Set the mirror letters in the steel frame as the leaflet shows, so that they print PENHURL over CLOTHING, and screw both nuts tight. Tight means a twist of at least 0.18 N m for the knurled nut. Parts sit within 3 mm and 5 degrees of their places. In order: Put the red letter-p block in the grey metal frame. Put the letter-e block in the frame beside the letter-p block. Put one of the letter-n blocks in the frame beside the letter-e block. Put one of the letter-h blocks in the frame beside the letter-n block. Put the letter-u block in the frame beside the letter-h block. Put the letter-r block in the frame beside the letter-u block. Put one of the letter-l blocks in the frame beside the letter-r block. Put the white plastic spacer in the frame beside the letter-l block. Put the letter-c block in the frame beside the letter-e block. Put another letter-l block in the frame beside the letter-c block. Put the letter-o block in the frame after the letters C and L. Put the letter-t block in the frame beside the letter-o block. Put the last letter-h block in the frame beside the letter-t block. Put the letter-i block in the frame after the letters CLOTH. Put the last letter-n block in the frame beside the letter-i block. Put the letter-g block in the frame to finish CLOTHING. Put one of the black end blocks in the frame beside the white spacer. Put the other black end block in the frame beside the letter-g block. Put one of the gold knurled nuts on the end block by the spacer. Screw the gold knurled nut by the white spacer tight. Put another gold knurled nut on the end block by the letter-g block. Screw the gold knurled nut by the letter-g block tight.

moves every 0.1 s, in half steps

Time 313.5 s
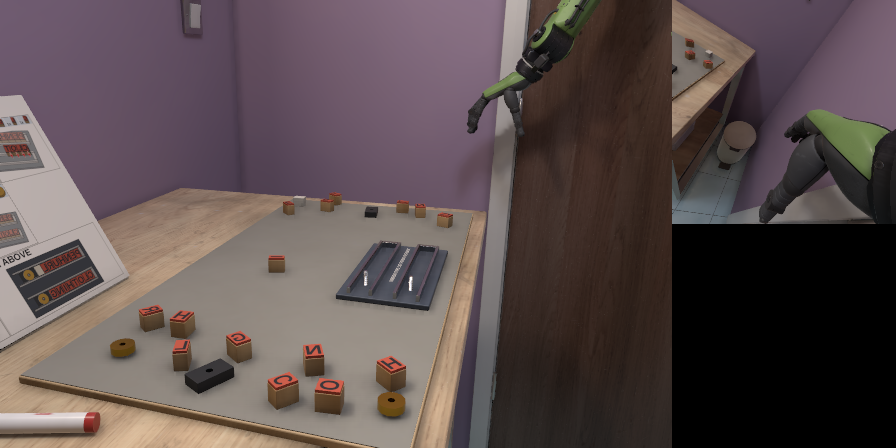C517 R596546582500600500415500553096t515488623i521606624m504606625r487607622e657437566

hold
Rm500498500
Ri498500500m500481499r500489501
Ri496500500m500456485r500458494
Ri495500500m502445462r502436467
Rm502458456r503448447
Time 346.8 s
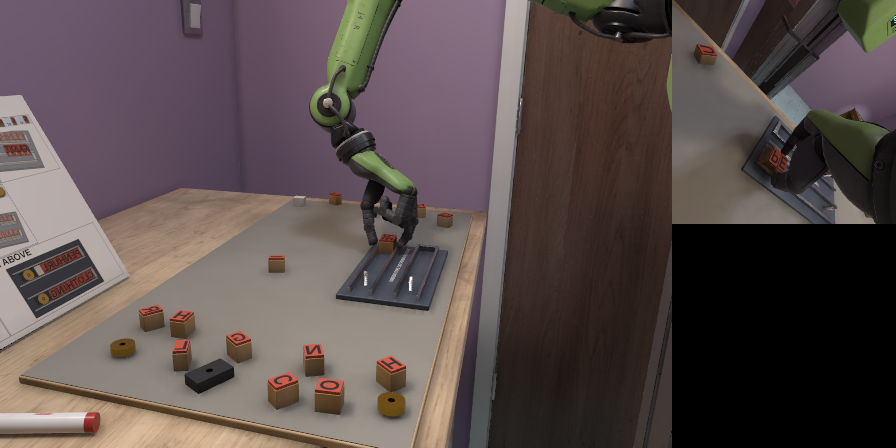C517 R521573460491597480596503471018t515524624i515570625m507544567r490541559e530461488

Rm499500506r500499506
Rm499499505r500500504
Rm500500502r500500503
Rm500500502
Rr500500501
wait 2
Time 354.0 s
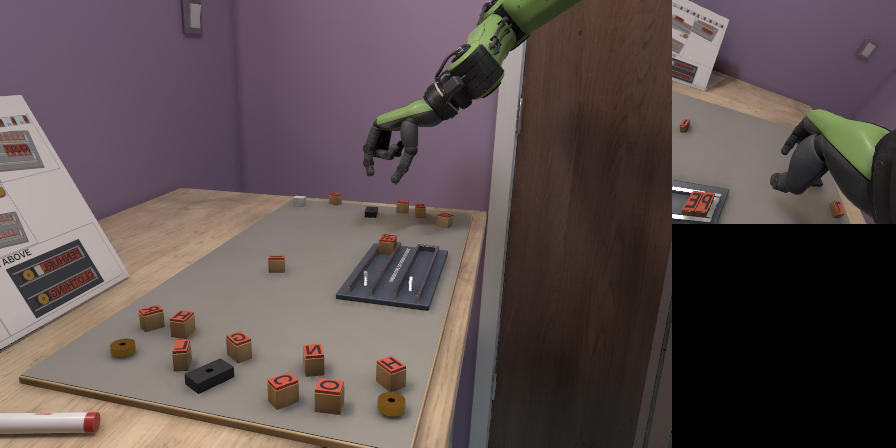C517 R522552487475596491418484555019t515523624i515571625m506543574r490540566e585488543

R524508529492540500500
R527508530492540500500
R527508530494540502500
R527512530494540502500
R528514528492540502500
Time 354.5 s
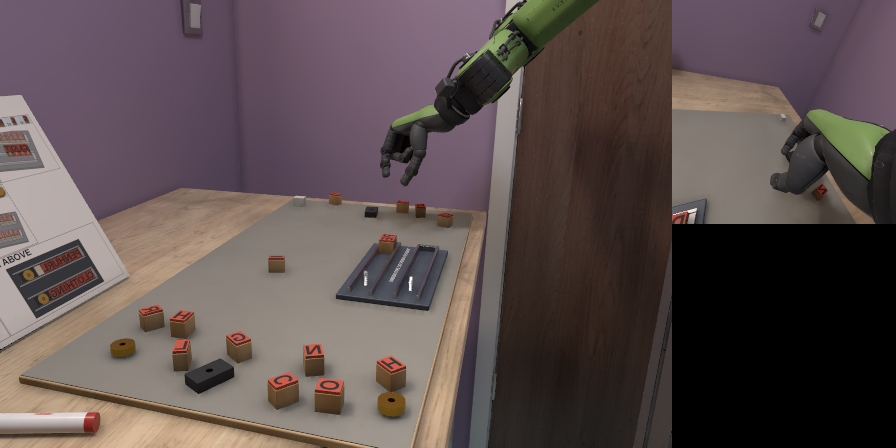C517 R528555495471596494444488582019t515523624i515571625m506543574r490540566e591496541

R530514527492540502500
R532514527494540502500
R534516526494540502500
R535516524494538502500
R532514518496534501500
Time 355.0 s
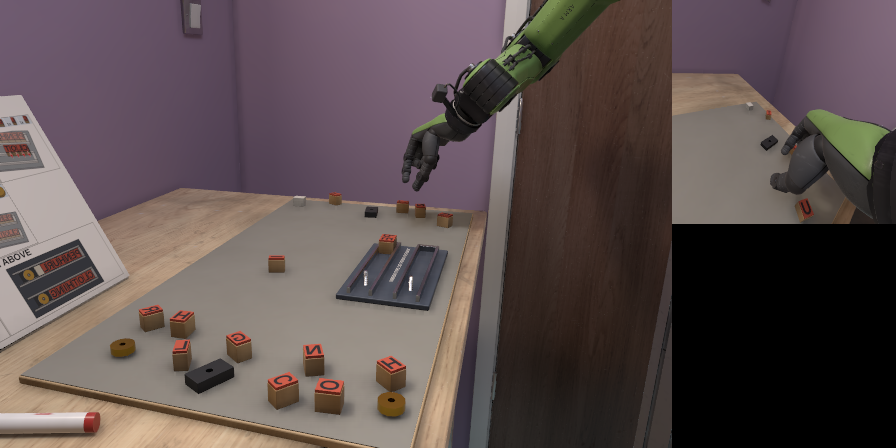C517 R537559502467595499475493597019t515523624i515571625m506543574r490540566e598503539

R524510514498526501500
R515506508500516500500
R505502505500506500500
R500500500
hold
B500500498
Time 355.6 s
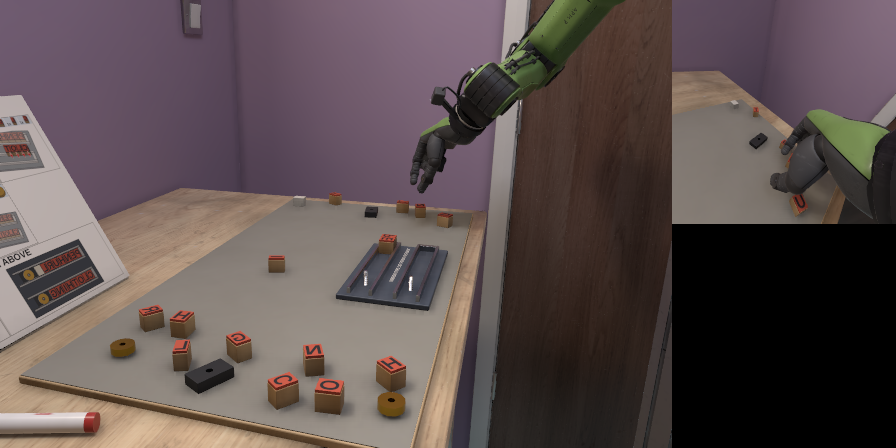C517 R539560504467594501485493599019t515523624i515571625m506543574r490540566e601506537

B500500488
B500500471
R502500501 B500500456
B500500453
B500500462
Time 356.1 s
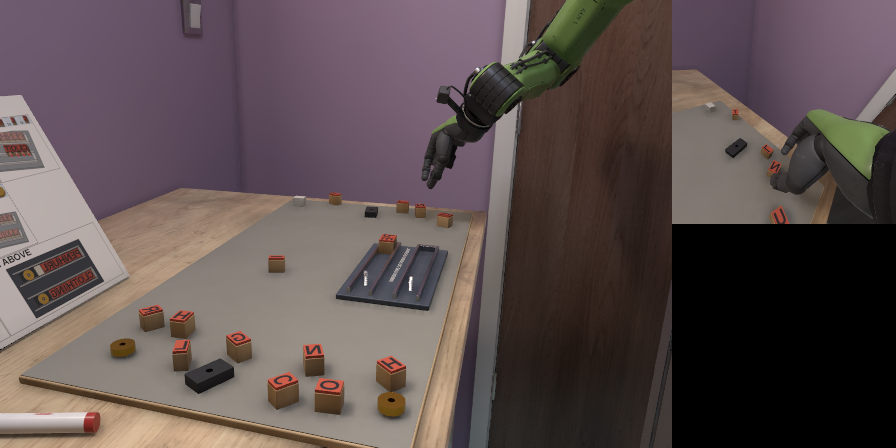C517 R545560513468594504494493600019t515523624i515571625m506543574r490540566e611506541

B500500480
hold
R495500497
R498500499
hold
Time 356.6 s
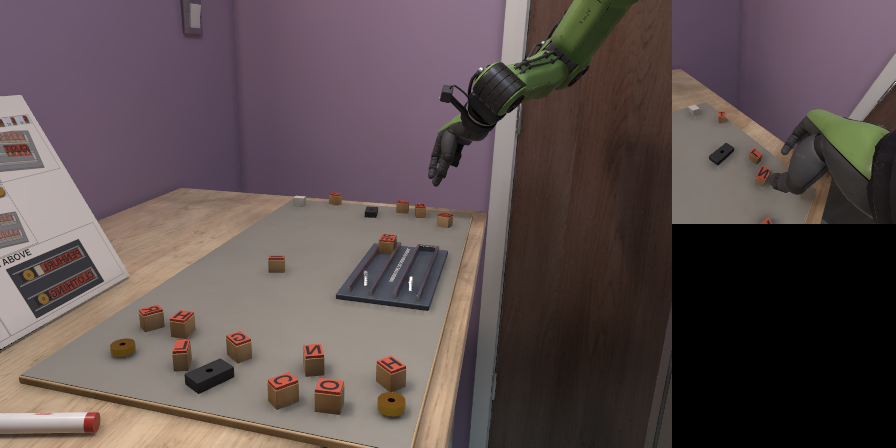C517 R549560518468594506499493600019t515523624i515571625m506543574r490540566e615506542

hold
R498516499498500499500
R498530499495500497500
R498530499495498497500
R499518498496498499500
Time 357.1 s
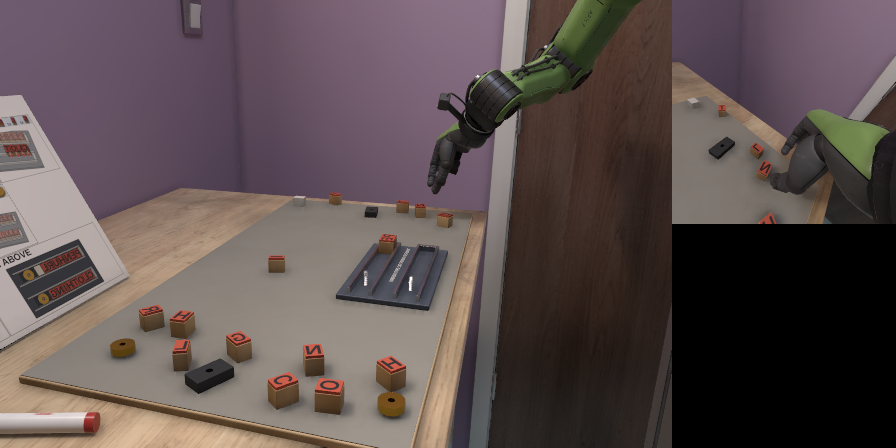C517 R549564517469595503498496600019t515523624i515571625m506543574r490540566e616508541

hold
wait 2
R500500500
hold
hold
R486512504500508500500
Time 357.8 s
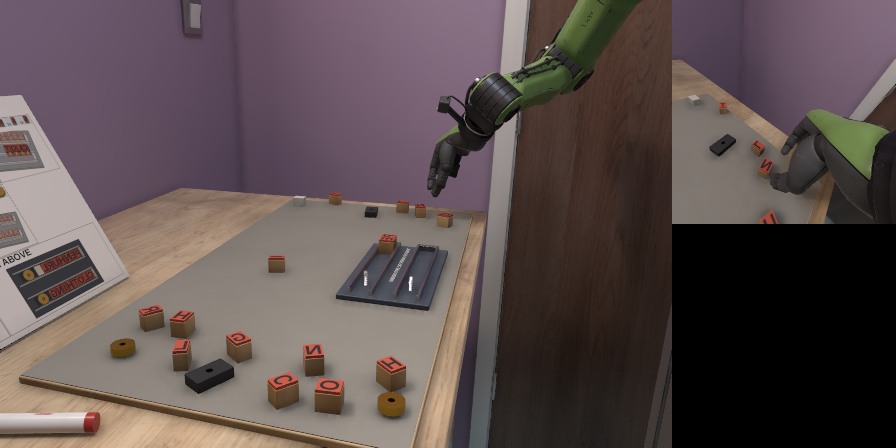C517 R549565517469595502498497600019t515523624i515571625m506543574r490540566e617508541

R473524509499514498500
R472530510498512499500
R477530508
R489528505498500499500
R496524501496500499500t500504500i500496500
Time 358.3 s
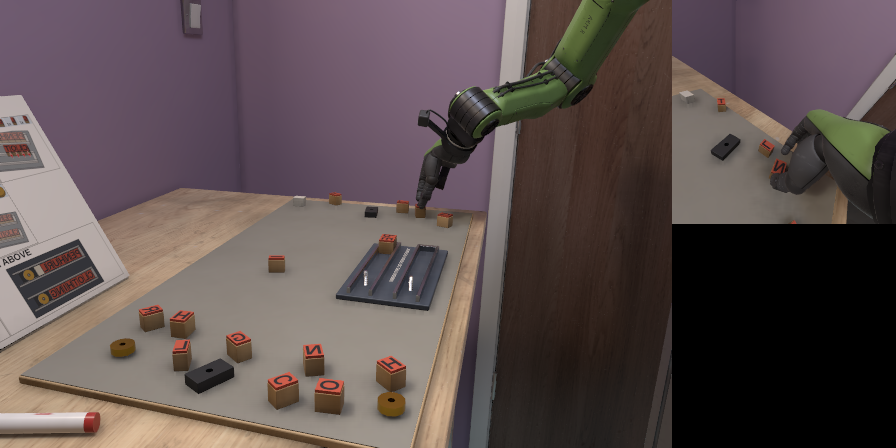C517 R543573519471596503505499600019t515523624i515571625m506543574r490540566e615515535

R500516500t500505500i500495500
R500510500i500495500
R500506500t500504500i500495500
Rt500504500i500495500
R500500500500500500500t500504500i500494500
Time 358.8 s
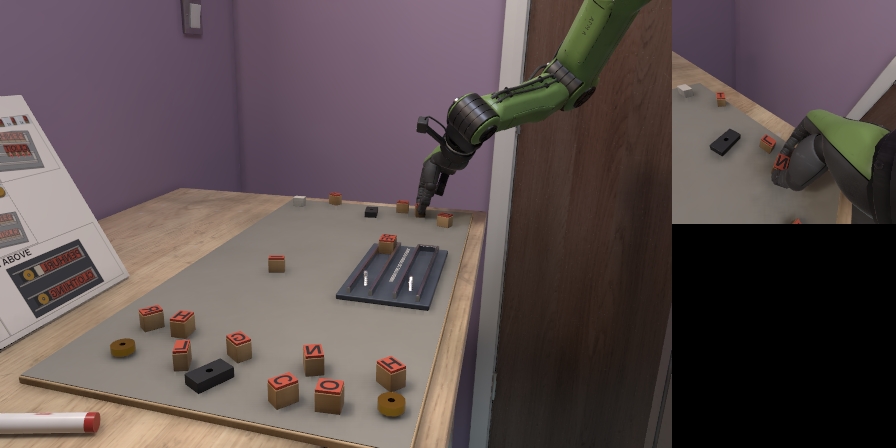C517 R543575519471596501505500600011t515528625i515565626m506543574r490540566e616516534

Rt500506498i500493498m500500499r500500499
Rt501513496i502486495m500500497r500500497
Rt501520493i503481492
R499498498i503482493m500500497r500500497
R499484498502500501500t502521493i503481493m500500497r500500497
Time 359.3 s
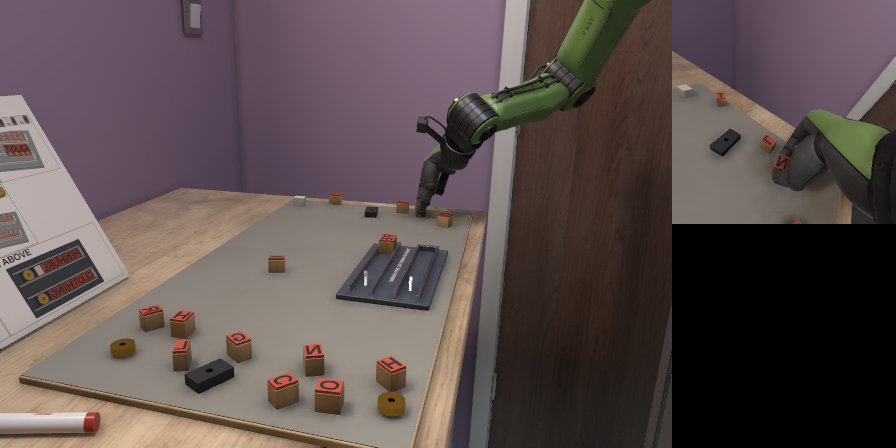C517 R543575519471596501505500600008t515530624i515563625m506544571r490540563e616516534

R501468498505500503500m500500497
R502460499507500502500m500500497r500500497
R499460498507498502500
R494466493504496501500m500500497r500501497
R490472484502492499500
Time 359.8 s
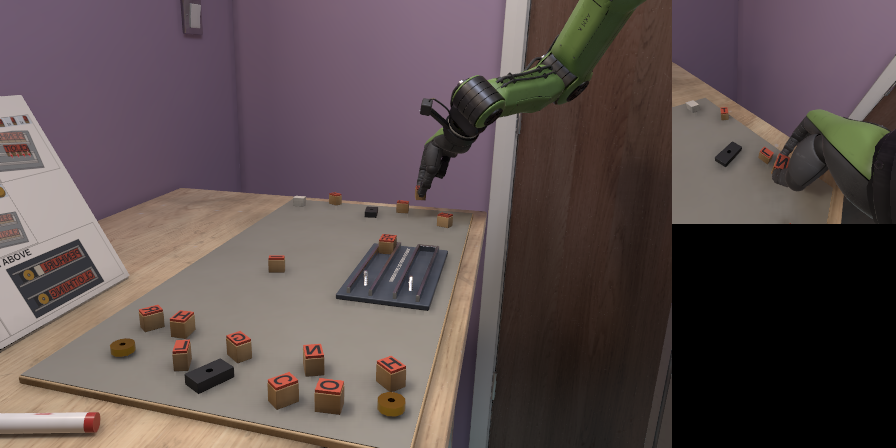C517 R543566518469595505503496600008t515530624i515563625m506544566r490541558e614513537

R480474470499484496500
R470474458498476494500m500500497r500501498
R463472448496468493500
R460470442496464493500
R461470438497464495500m500501499r500501499
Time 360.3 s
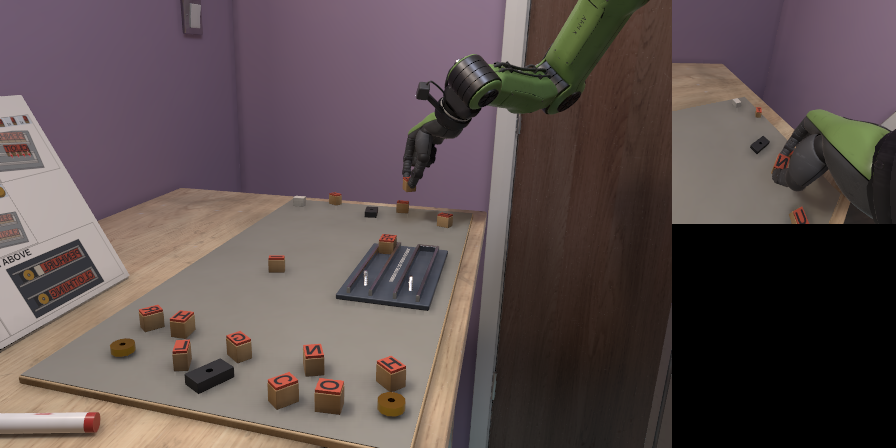C517 R535558506474596496478498598008t515530624i515563625m507544563r490542556e609518533

R460474436495464495500
R462478436495462497500
R462482436495462497500
R466486435495462497500
R468490436495464497500
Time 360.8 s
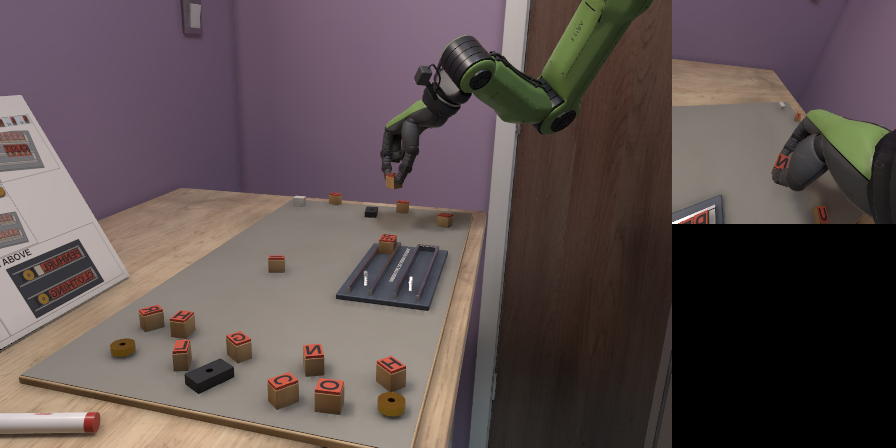C517 R525554489481597485447503585009t515530624i515563625m507545563r490543555e603526522

R471494437498464499500
R475500438498462501500
R480506439498462501500
R484512440498464501500
R488518439499464502500
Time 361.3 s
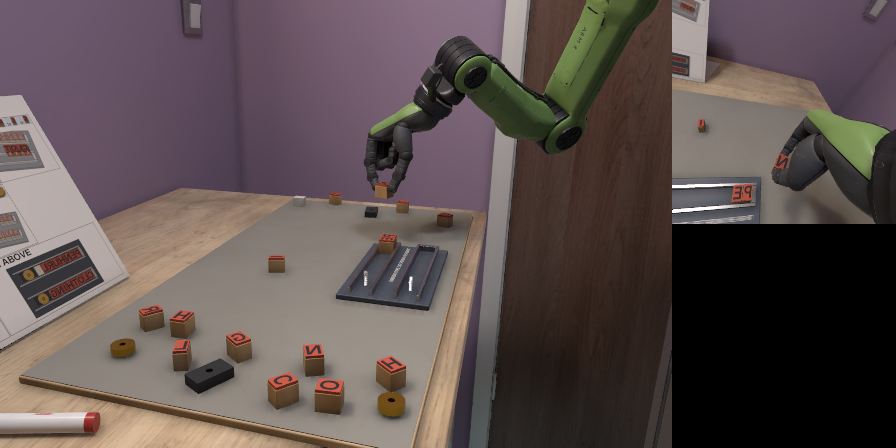C517 R520555473487597478423504563009t515530624i515563625m507545563r490543555e602534510

R492524438499462502500
R496530437499462504500
R498530436498464507500
R501532440498468507500
R500534446498472507500
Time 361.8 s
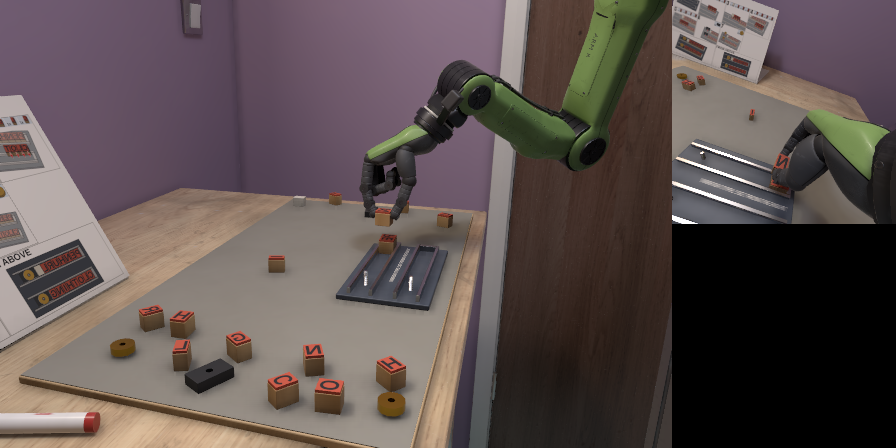C517 R519562458491596474407501536009t515530624i515563625m507545563r490543555e607539498

R501536467499482504500
R503536487499490502500
R503528497
R502520501
hold
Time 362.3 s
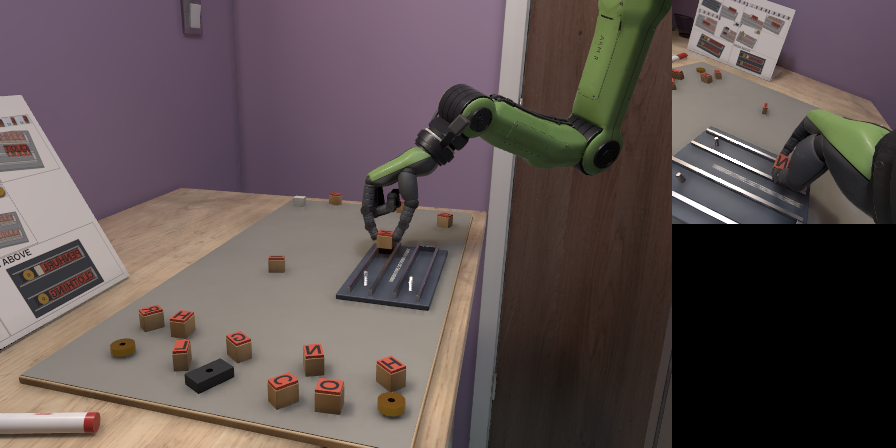C517 R520569455491596473404500529009t515530624i515563625m507545563r490543555e612541495

hold
hold
R500500500
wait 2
R498500499499502498500
R498500499497504497500
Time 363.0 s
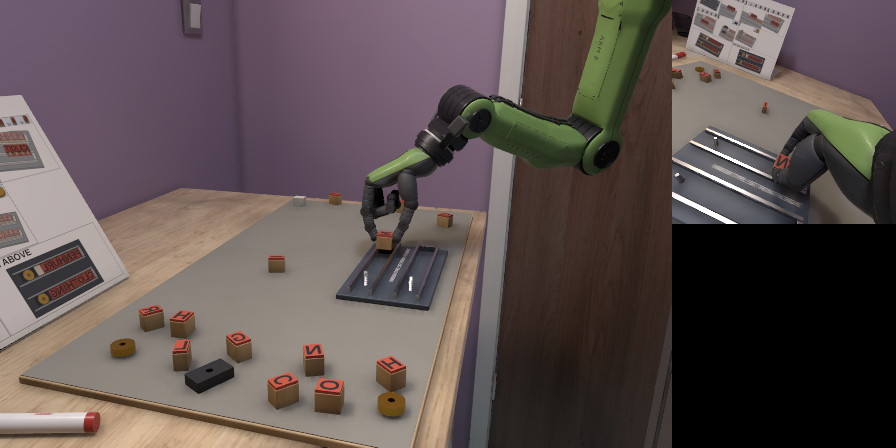C517 R519569455492596472405500530009t515530624i515563625m507545563r490543555e611541495

R498502499498504499500
R500506500
R501508502
R501510502
R501512502
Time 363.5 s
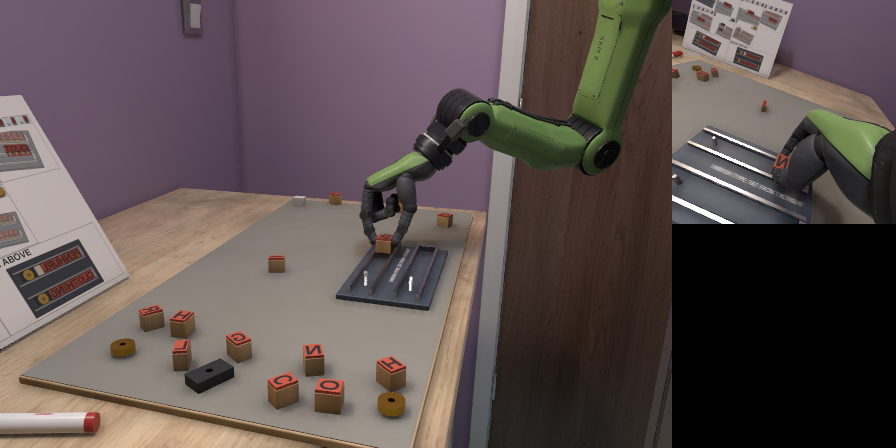C517 R519571455492595471405501531009t515530624i515563625m507545563r490543555e612541495

R501512502
R501508502
R501504504
R503502503
hold
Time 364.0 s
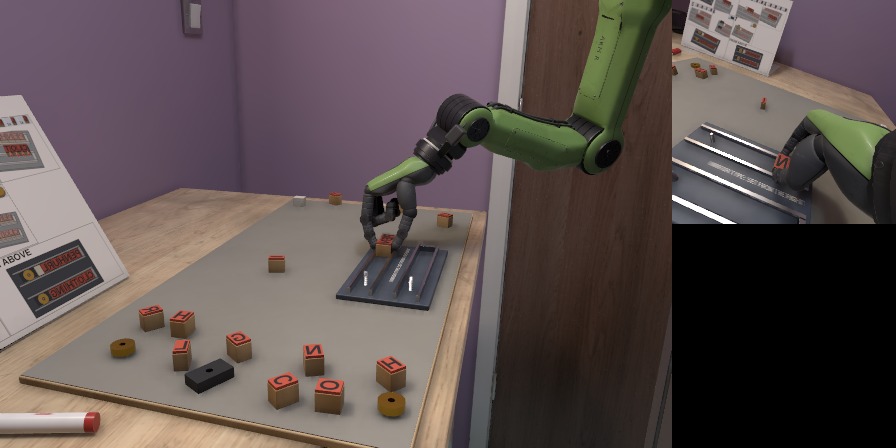C517 R519573456492595471405501531009t515530624i515563625m507545563r490543555e612541495

hold
R501500502t501515496i502486496
Rt501505499i501495499
Rt500499500i500501500
Rt500498500i500502500
Rt500497500i500503500
Rt500496500i500504500
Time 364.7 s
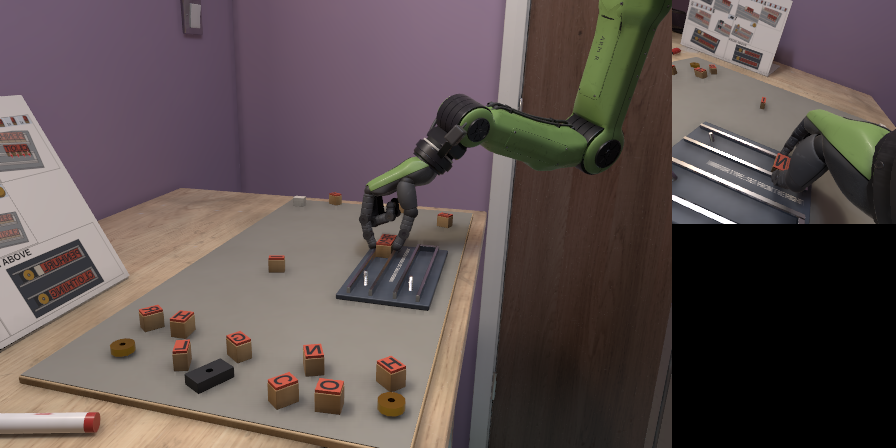C517 R520573456492596472405501532014t515527624i515566625m507545563r490543555e612541496

Rt500496500i500504500m500499505r500498505
Rm500499506r500497506
Rm500500506r500497507
Rm500500506r500500506
R499496498m500500502
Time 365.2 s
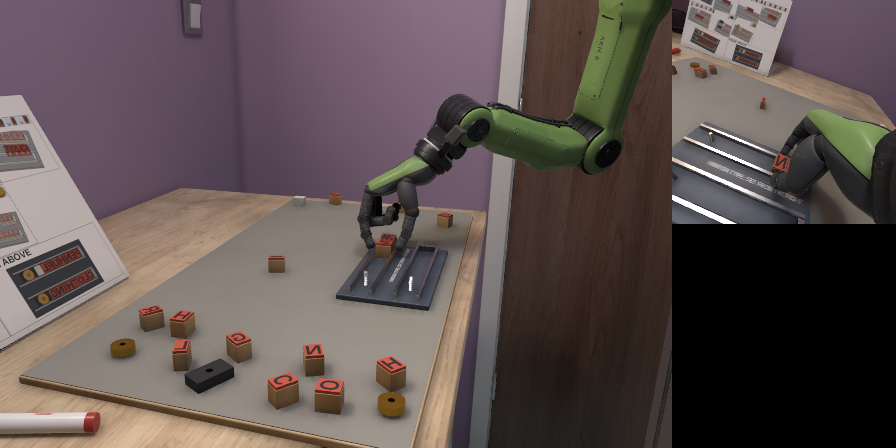C517 R520573456492596472405501532018t515524624i515570625m507544571r490540564e612541496

R499482498m500500502r500501503
R499464502501500504500m500500502
R494460531502502514500
R492464562498504525500m500500502
R494466578496500530500m500500502
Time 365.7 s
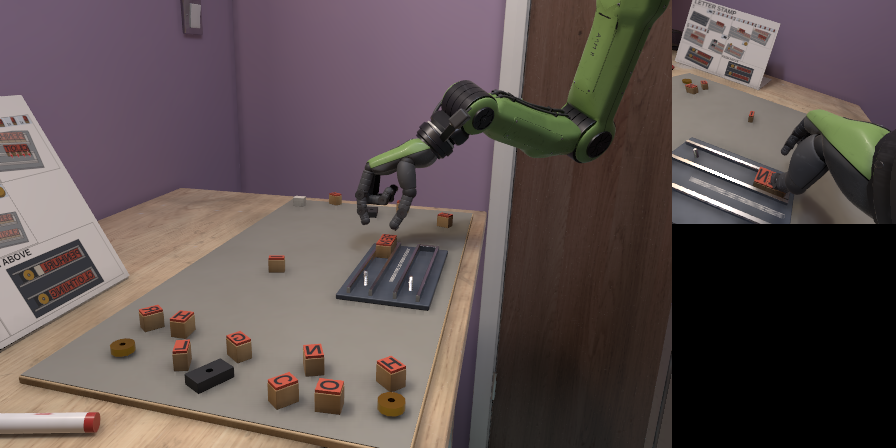C517 R518566462482594472406492533018t515523624i515570625m507544573r490541566e613537505

R498466577492492531500
R503470565490484523500
R505478557490478515500
R506488552489474505500
R504498553491472496500
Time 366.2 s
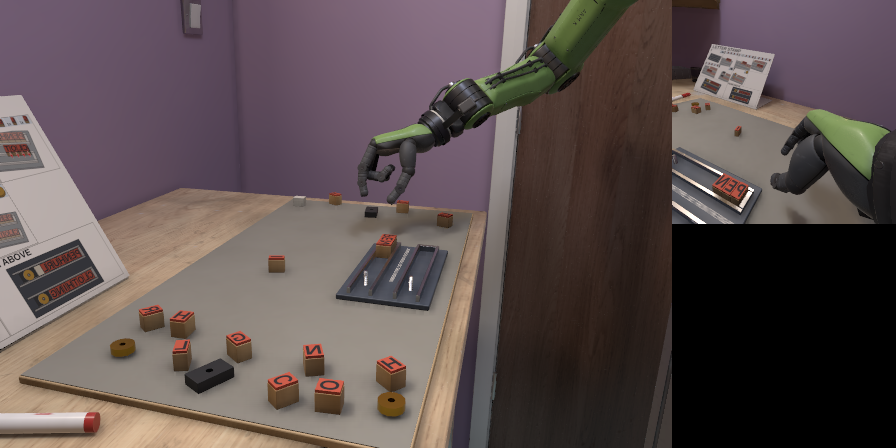C517 R519559479473587459404479518018t515523624i515570625m507543574r490541566e610508541

R501508558495472489500
R496512563500474484500
R490512573505474478500
R484510581508474475500
R476506589514472474500
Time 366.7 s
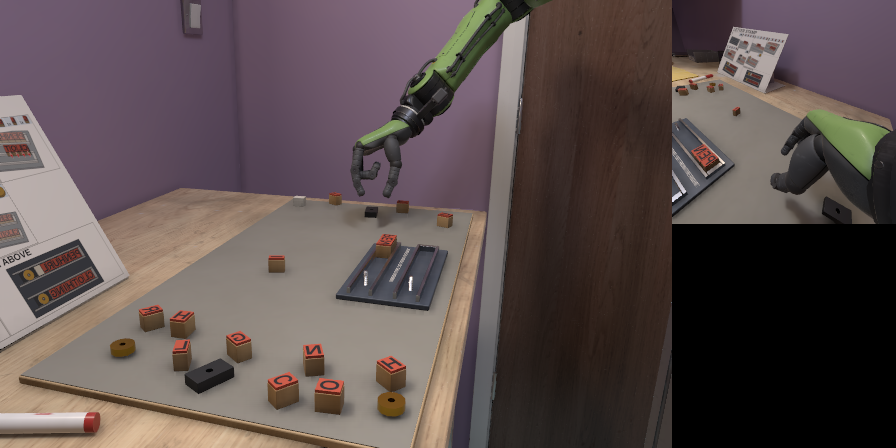C517 R517562498499590457400496495018t515523624i515570625m507543574r490541566e589474552

R471500593516472475500
R469494593519472478500
R472492597520470482500
R486490603518466489500
R502492607515464494500
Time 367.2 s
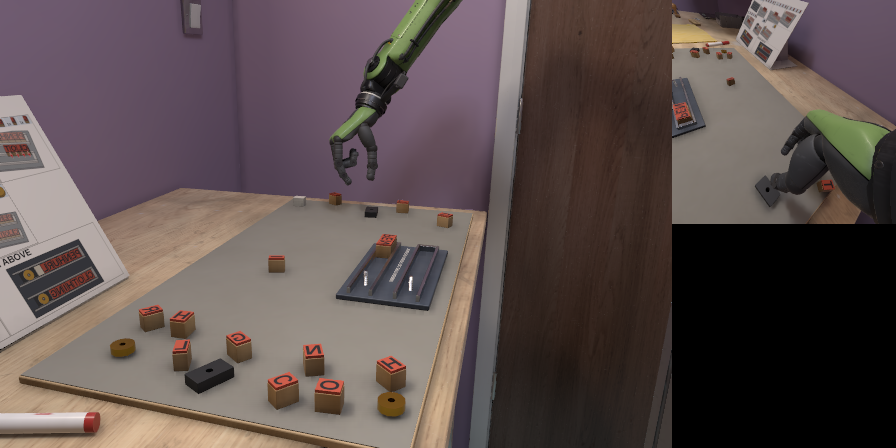C517 R512561524522594475406513468018t515523624i515570625m507543574r490541566e570457544

R526498607511466501500
R548506603506468509500
R568514594500470515500
R577518581496472518500
R572520560494478518500
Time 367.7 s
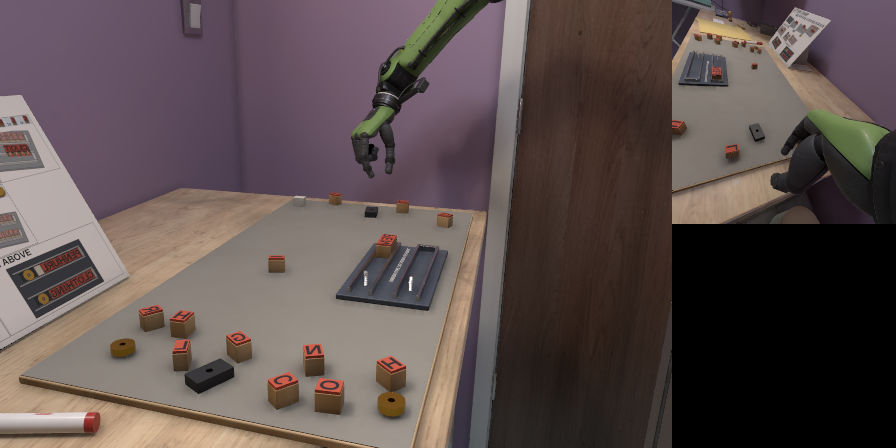C517 R526563549517597482417504444018t515523624i515570625m507543574r490541566e579464549

R558518540496484516500
R534510520498490509500
hold
hold
hold
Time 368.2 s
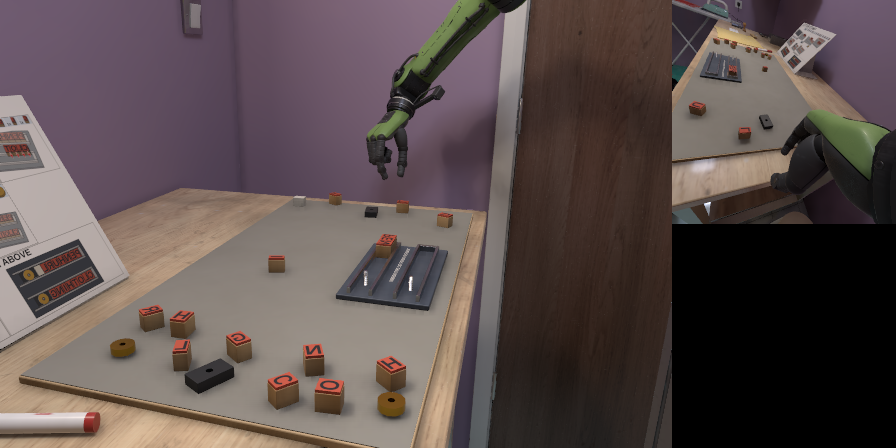C517 R532565552513598482420499440018t515523624i515570625m507543574r490541566e586469551

B500500502
B500500511
B500500525
R499500496 B500500539
R497500495 B500500551
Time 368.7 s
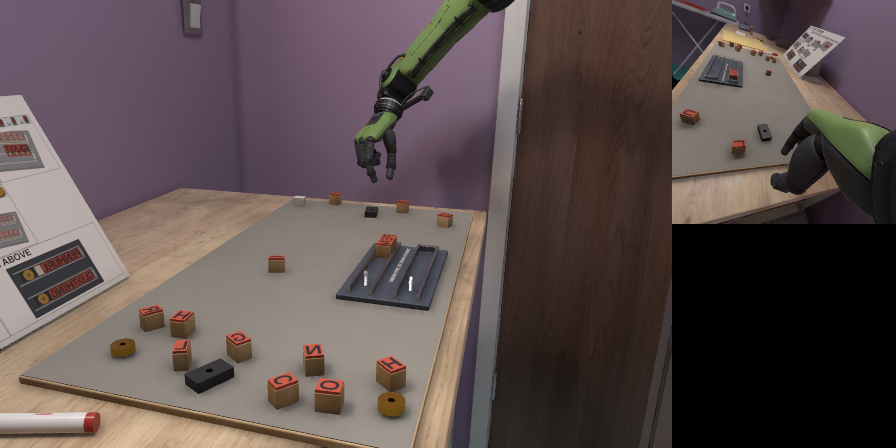C517 R523565543514597483425499434018t515523624i515570625m507543574r490541566e579469547

B500500561
B500500570
R499498498 B500500576
B500500580
B500500580
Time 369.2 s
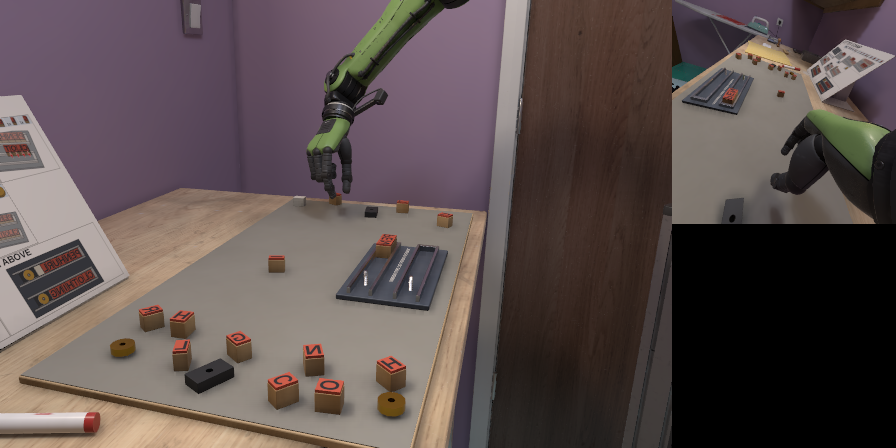C517 R500565508518597487445499416018t515523624i515570625m507543574r490541566e554468527

B500500580
B500500576
B500500571
B500500562
B500500553
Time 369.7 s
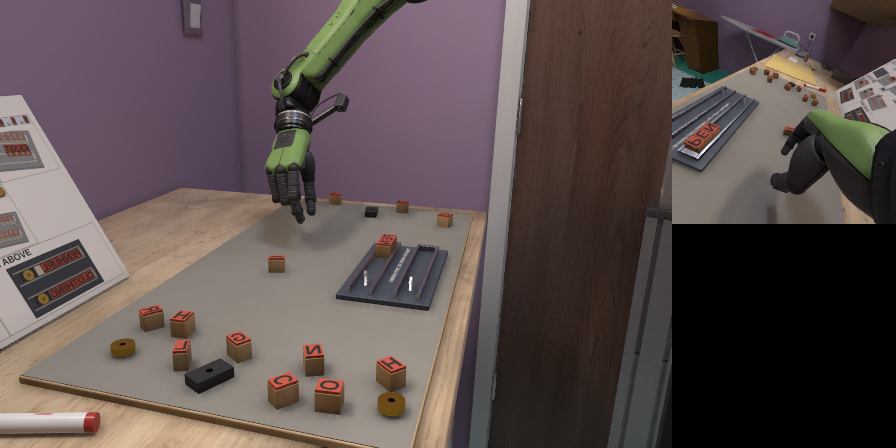C517 R487565469521597492468499405018t515523624i515570625m507543574r490541566e533468500

B500500541
R501500504 B500500529
B500500515
R502500506 B504500505
B513500500
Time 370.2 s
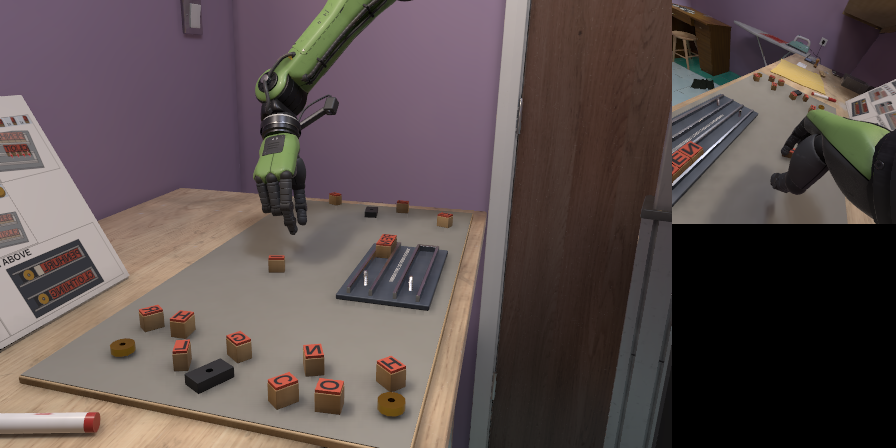C517 R485565457521598494475499403018t515523624i515570625m507543574r490541566e528468490

B526500499
B538500499
B550500500
B558500501
B564500501
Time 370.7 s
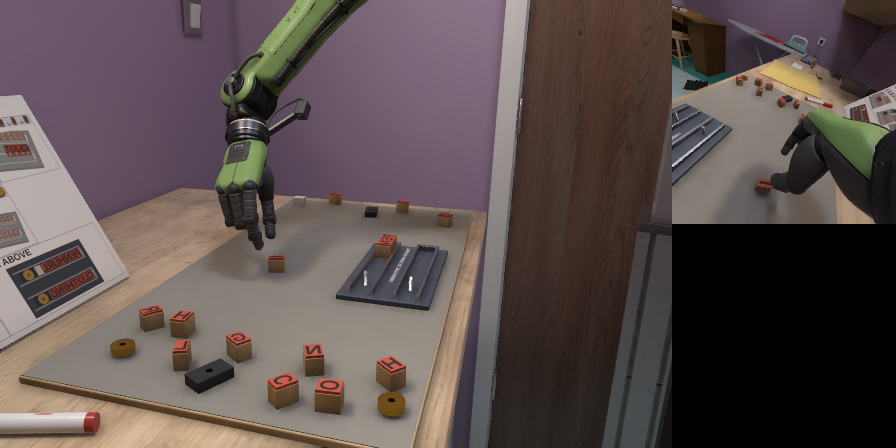C517 R472565437521598494475499403018t515523624i515570625m507543574r490541566e517469472

B567500501
B568500500
B565500500
B559500501
B551500501
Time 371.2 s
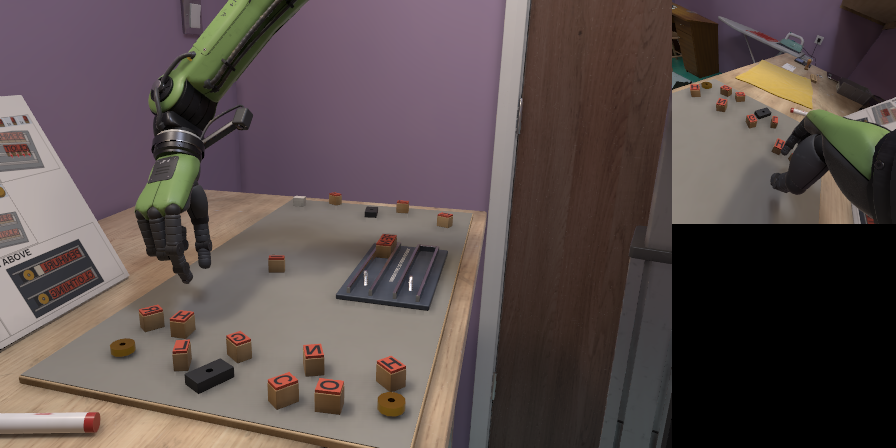C517 R455565408521597494475499403018t515523624i515570625m507543574r490541566e500469444

B541500501
B528500500
B514500500
hold
hold
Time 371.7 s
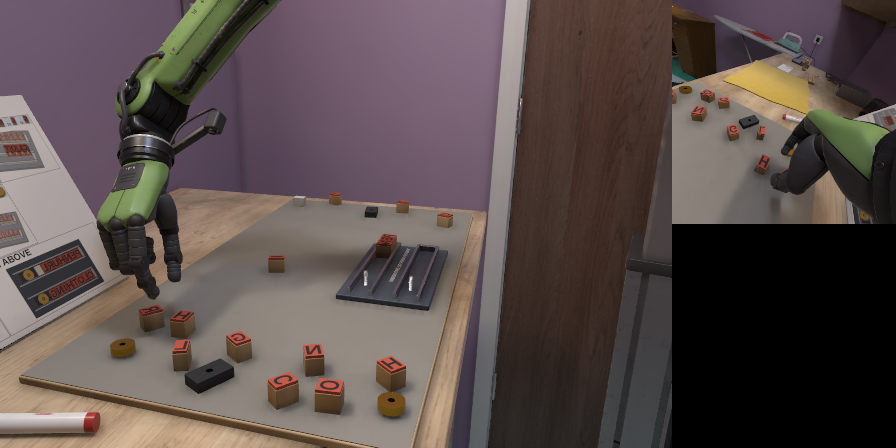C517 R450565400521597494475499403018t515523624i515570625m507543574r490541566e493468432

hold
hold
hold
hold
hold
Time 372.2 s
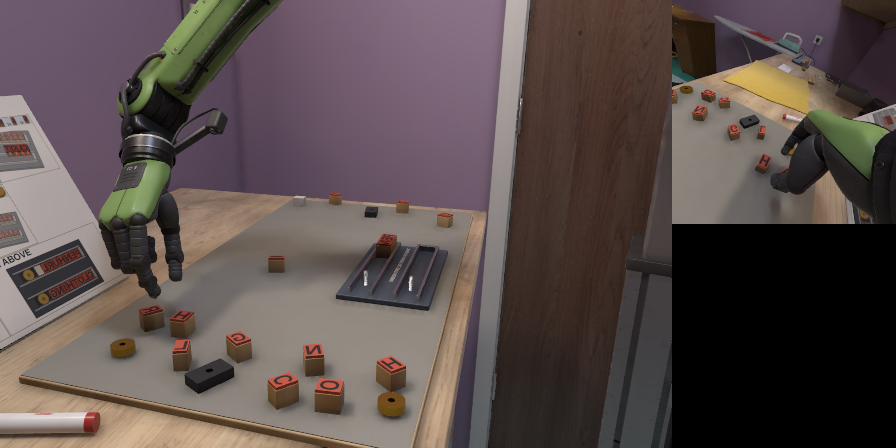C517 R450565400521597494475499403018t515523624i515570625m507543574r490541566e493469433

R504500499
R513510488500498500500
R525522479501498502500
R527530478503498503500
R523530484504500507500
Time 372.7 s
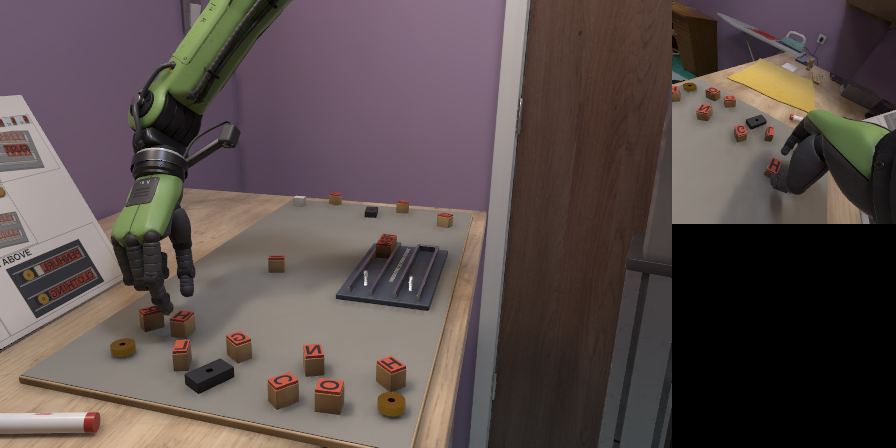C517 R455570397520598495476500403018t515523624i515570625m507543574r490541566e494469433

R514528490505502511500
R507524494503502512500t500504500i500496500
R503518497503502510500t500505500i500495500
R502512499502500508500i500495500
R500506500501500504500t500504500i500495500
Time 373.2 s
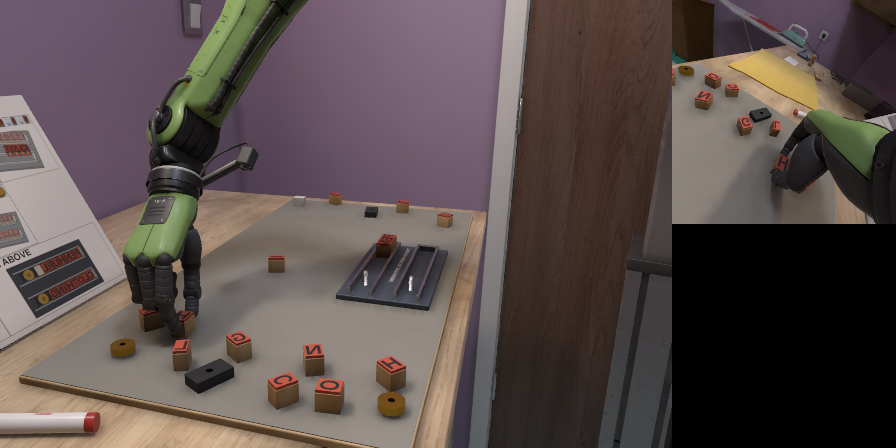C517 R456575396511599498475500403012t515528624i515566626m507543574r490541566e495470435

Rt500504500i500495500
Rt500501500i500498500
Rt500508498i501492497m500500498r500500499
R500500500t501515495i502484494m500500497r500500497
Rt501520494i503481493m500500497
Rt502519494m500500497r500500497
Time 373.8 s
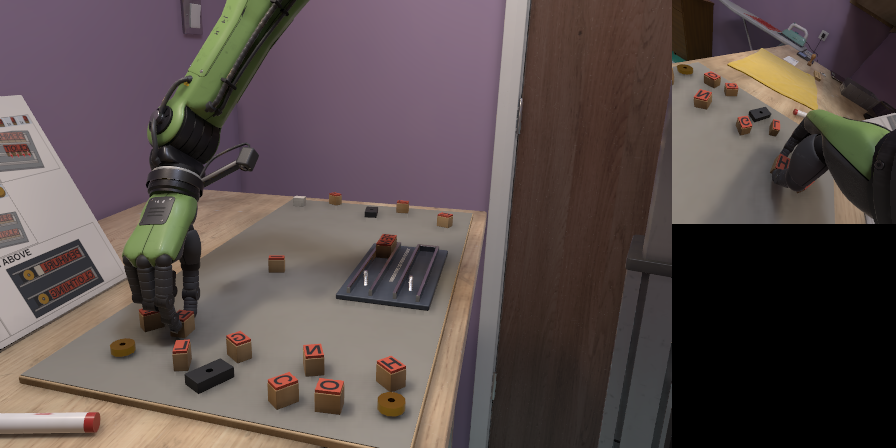C517 R456575396511599497475500403009t515529624i515563625m507544572r490541564e495471435

R500492500499500496500t502520494i503481494m500500497r500500497
R498482501497498490500m500500497
R496470499494496485500m500500497r500500497
R494460493495496481500
R482452470501502481500i503481493m500500497r500501497
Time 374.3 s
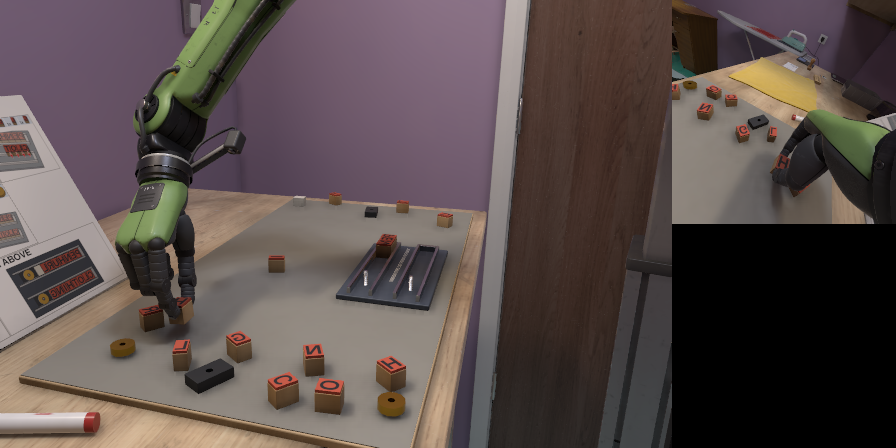C517 R455569395521598495477500403009t515530624i515563625m507544568r490541560e493469433

R469450438512508484500
R467462407514516492500m500500497r500501498
R475478393513520503500
R492492399503522510500m500501498r500501498
R511498408493522514500
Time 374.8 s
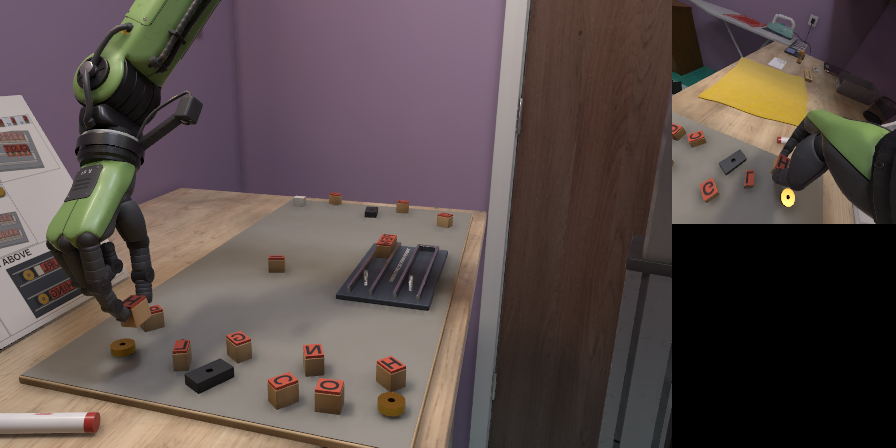C517 R449561374524597500464509407009t515530624i515563625m507544564r490542557e486459419

R528502418486524516500
R543502422483522515500
R557500427482522511500
R566494431485522506500
R575492439488522503500
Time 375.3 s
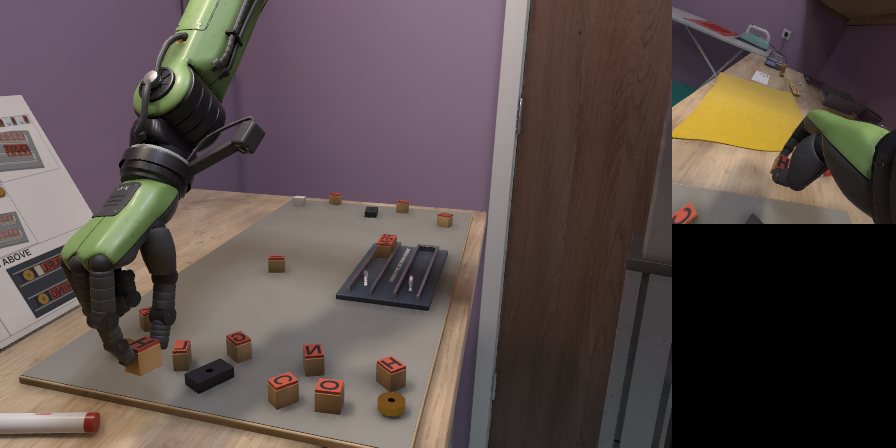C517 R460561354513598484446494416009t515530624i515563625m507545563r490543556e489463426

R580490450492524500500
R582492468496526499500
R581494485499526496500
R578502504503526497500
R573506524508528498500
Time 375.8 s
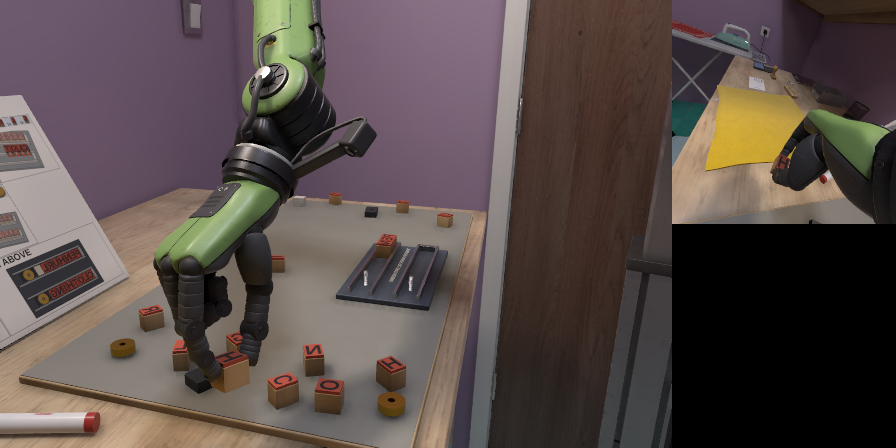C517 R481560346510597479428492431009t515530624i515563625m507545563r490543556e492469431

R570512544512530499500
R564514555516530498500
R553514558516526500500
R541512551515520500500
R523508533510510499500
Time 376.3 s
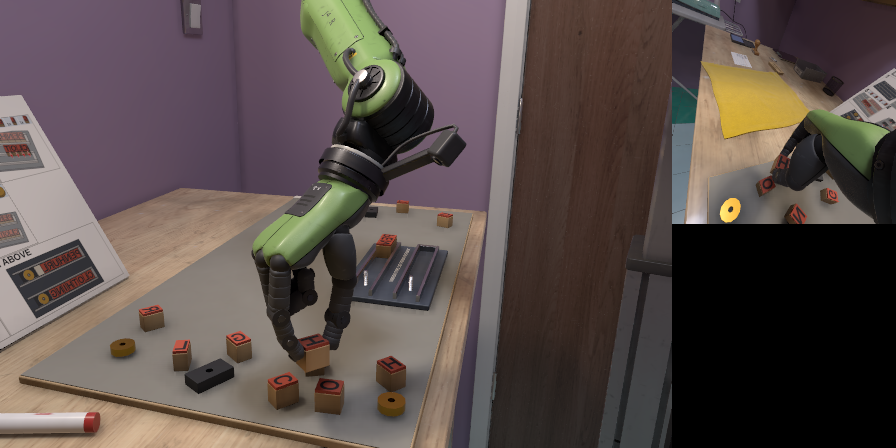C517 R495563359506599489414500450009t515530624i515563625m507545563r490543556e500478440

hold
hold
R500500500500500500500
hold
hold
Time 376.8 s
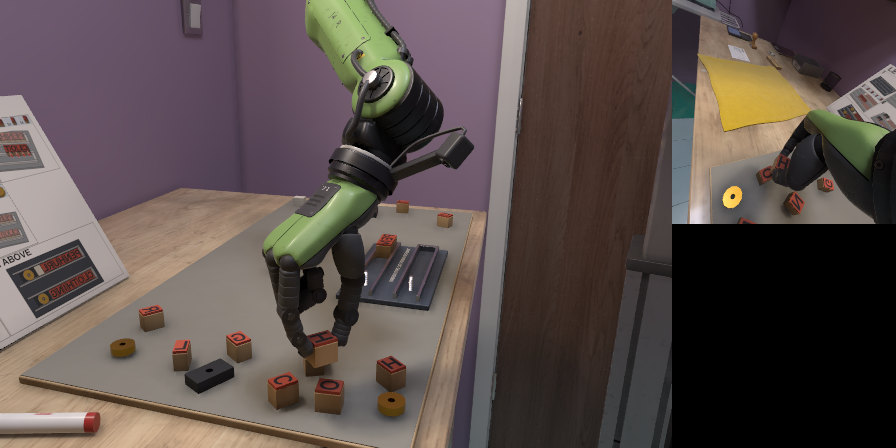C517 R496564361506599491413501451009t515530624i515563625m507545563r490543556e500477440

R500498500500500500500
B500500494
B500500484
B500500471
R501500502 B500500460
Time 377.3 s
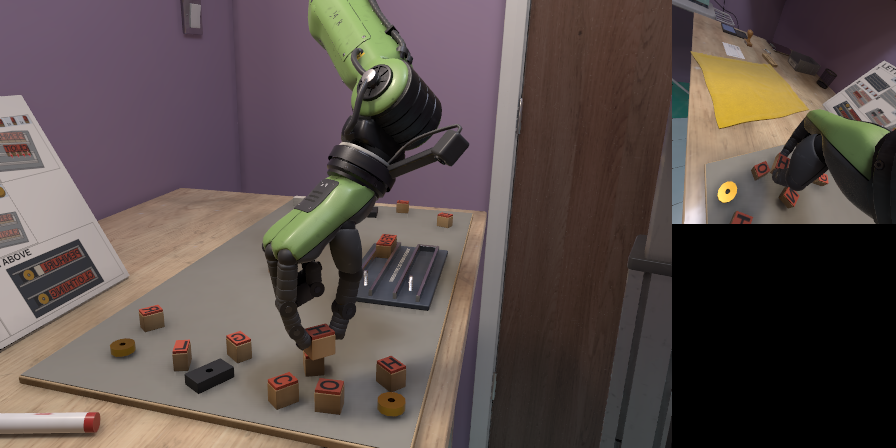C517 R496563365506599491411501454009t515530624i515563625m507545563r490543556e502477444

B500500449
R501500502 B500500440
B500500432
B500500426
B500500420
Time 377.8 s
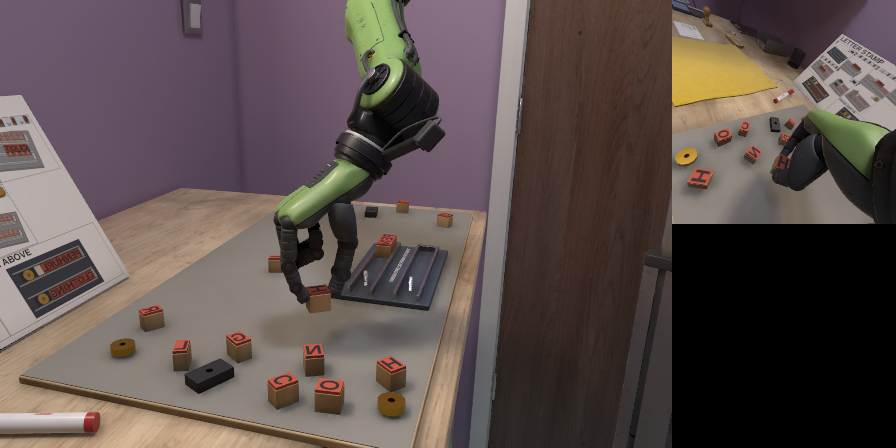C517 R495564388504599490404501472009t515530624i515563625m507545563r490543556e519477466

R501500502500502500500 B500500418
B500500417
B500500418
B500500420
B500500424
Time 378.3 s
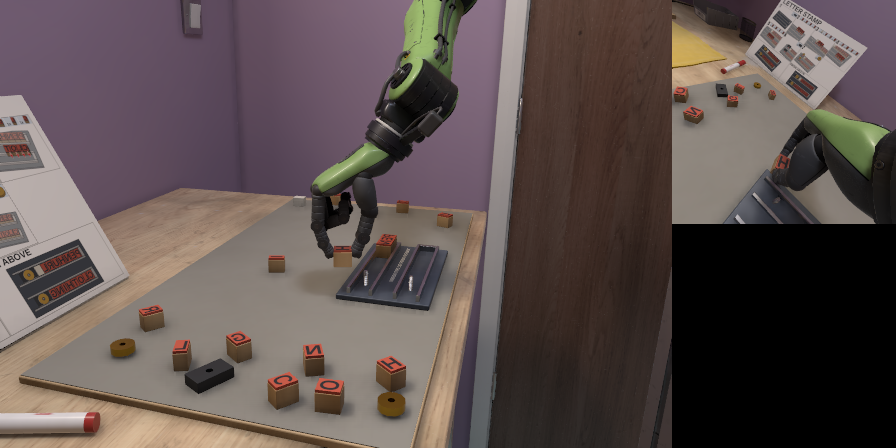C517 R503564424501599489400502505009t515530624i515563625m507545563r490543556e548477489

B500500431
B500500438
B500500448
R499498496 B500500457
B500500469
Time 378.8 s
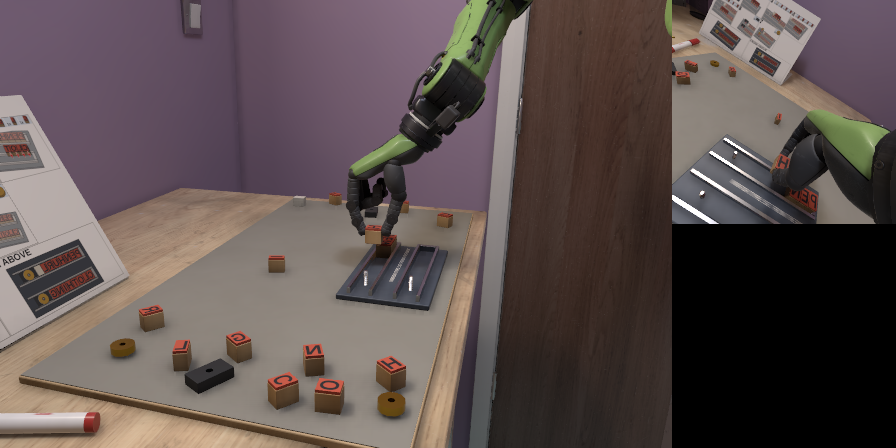C517 R515563446499599489403501526009t515530624i515563625m507545563r490543556e572477500

B500500480
hold
R498500499500498500500
hold
hold
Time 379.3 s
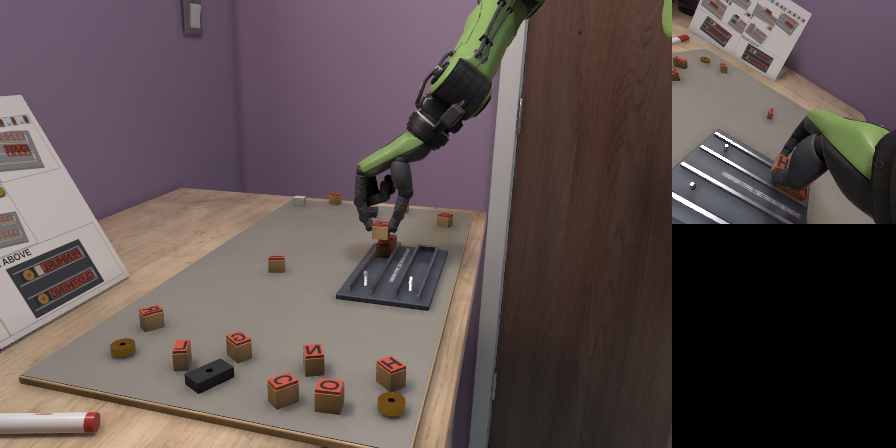C517 R517563449498599489404501528009t515530624i515563625m507545563r490543556e576476501

R502500499
hold
hold
hold
R501510502
